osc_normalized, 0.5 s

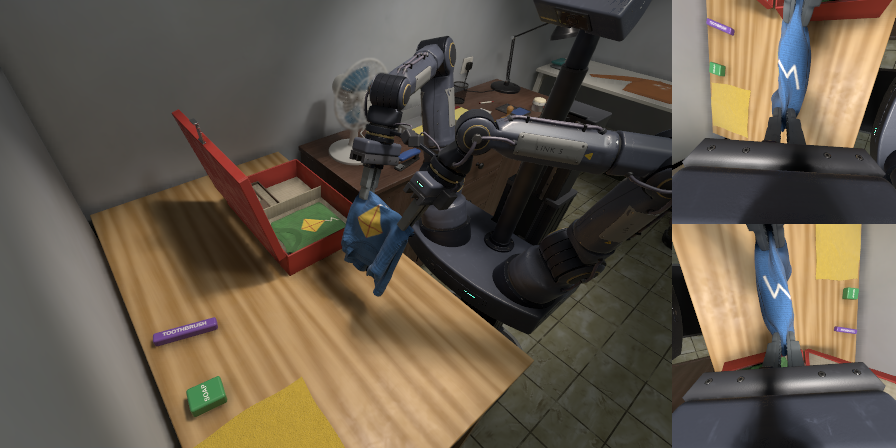R 417 -149 306, 37 21 -91, 93 -4 37, 8. L 417 -24 306, 37 -20 -91, -93 -4 -37, 7. Base. Camera 887 339 802, -46 -59 -66, -80 60 2

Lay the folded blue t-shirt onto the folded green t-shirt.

[0.000, 0.022, 0.003, -0.005, 0.000, 0.000, 0.92, 0.000, 0.022, 0.000, -0.005, 0.000, 0.000, 0.92, 0.000, -0.105, 0.002]
